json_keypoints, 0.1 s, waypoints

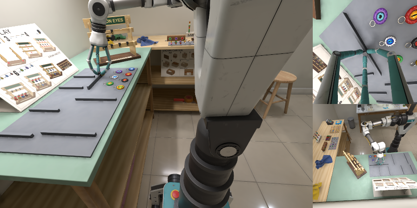R 500 -431 858, 28 0 -96, -48 87 -14, 14, tips 0 -13 199, 12 6 199, -12 7 199. Base. Camera 118 256 1143, 10 -81 -58, -99 -9 -5
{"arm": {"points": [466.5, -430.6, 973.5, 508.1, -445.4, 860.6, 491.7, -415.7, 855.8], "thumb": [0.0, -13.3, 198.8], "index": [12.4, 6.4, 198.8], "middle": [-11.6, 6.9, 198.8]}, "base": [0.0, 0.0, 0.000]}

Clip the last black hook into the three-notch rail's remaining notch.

{"arm": {"points": [468.1, -429.7, 1007.1, 505.3, -438.8, 893.0, 495.9, -421.4, 890.2], "thumb": [0.0, -11.3, 197.8], "index": [8.4, 5.5, 197.8], "middle": [-7.6, 3.9, 197.8]}, "base": [0.0, 0.2, 0.000]}
